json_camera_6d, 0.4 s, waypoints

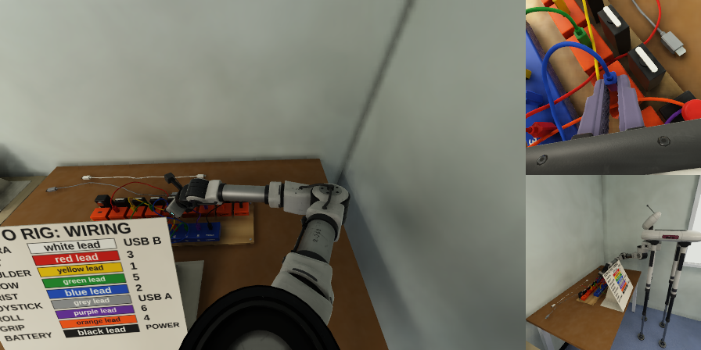R -336 116 741, -67 30 68, 35 -68 65, 11. Base. Camera 1482, 0 -69 -72
{"arm": {"position": [-0.336, 0.116, 0.741], "rotation": [-0.657, -0.667, -0.350, 0.346, -0.680, 0.646], "gripper": 0.011}, "base": [0.000, 0.000, 0.000]}

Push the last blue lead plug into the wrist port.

{"arm": {"position": [-0.336, 0.125, 0.750], "rotation": [-0.662, -0.666, -0.344, 0.345, -0.678, 0.649], "gripper": 0.000}, "base": [0.000, 0.000, 0.000]}
